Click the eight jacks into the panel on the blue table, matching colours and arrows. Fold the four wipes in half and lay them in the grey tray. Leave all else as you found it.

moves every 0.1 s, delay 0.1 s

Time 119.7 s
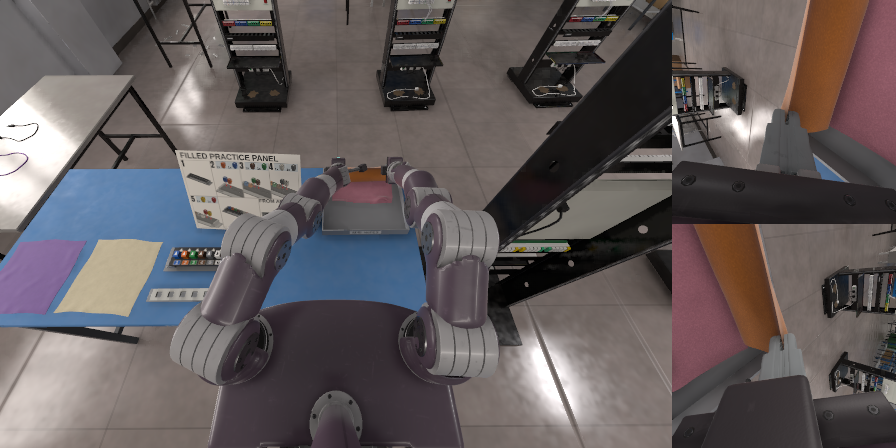C559 R554687432500566575500425566003e551611329 L504688429501566575500575434002e480617328

R501511484498500500500 L498512483498499501500
R501512483497501500500 L498511483497499501500
R501512483497501499500 L499512483497500500500
R501511483497500499500 L499512484497500500500
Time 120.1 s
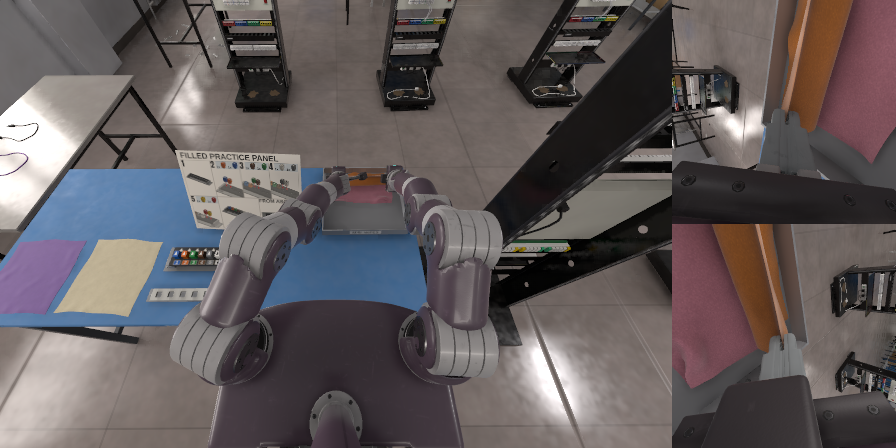C559 R554692425500569573500427569002e551613326 L504694422500569573500573431002e479618325

R501511483 L498511484497500500500
R501511484498501500500 L498510484497500500500
R501510485497501500500 L499510485
R501510485497500500500 L499511485497499500500
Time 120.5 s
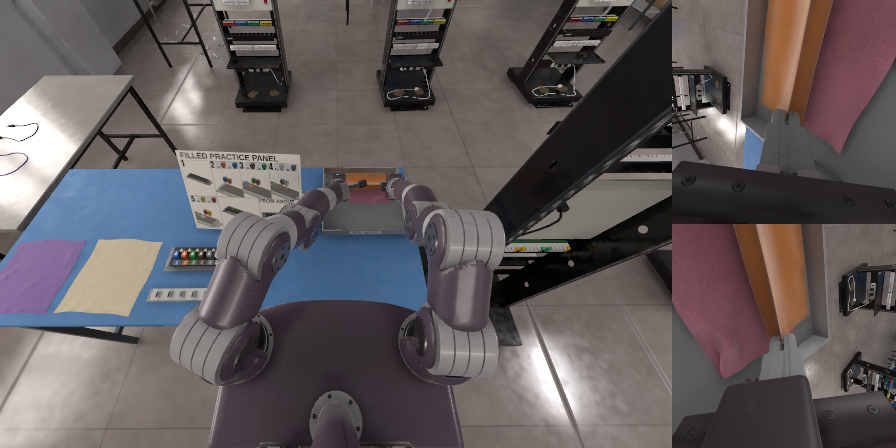C559 R554697419500571570500430571002e551614323 L504699416501571570500570429002e479619322

R501510485497500500500 L498510486497499500500
R501509487497500499500 L498508487497500500500
R501507488497501499500 L499507488497500500500
R501507488497501500500 L499508488497500500500
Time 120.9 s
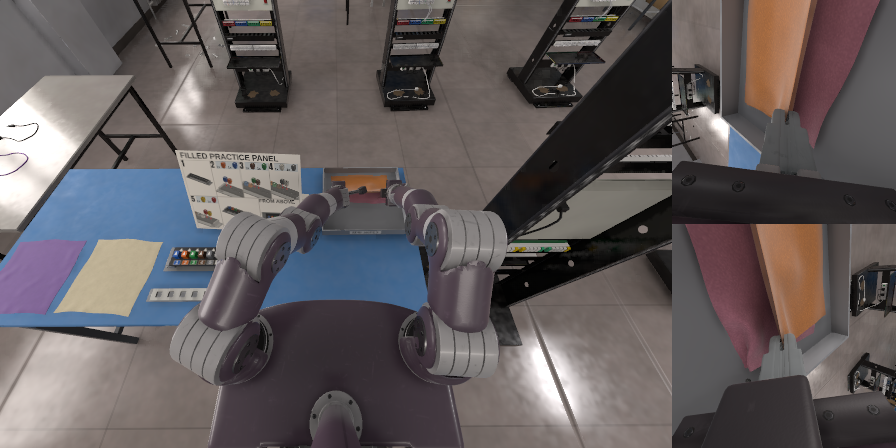C559 R554701414500574567500433574002e551614321 L504703411501574567501567426002e479619321

R501506490497500500500 L498507490497500501500
R501506491 L499506491
R500503493498500499500 L499503493498499500500
R500501496 L498501496
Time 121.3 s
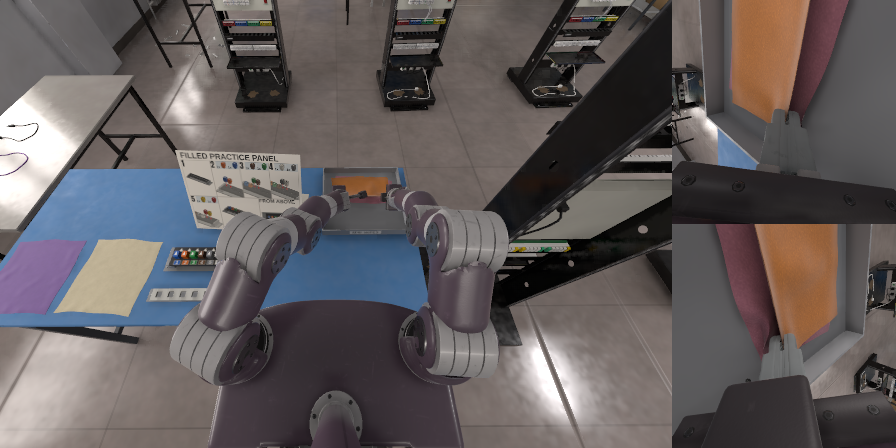C559 R554704411500577564500436577002e551614321 L504706408500577564500564423002e480619320

hold
hold
R501498498500501500510 L499498499500500500510
R501497498500501500515 L499497498500500500515
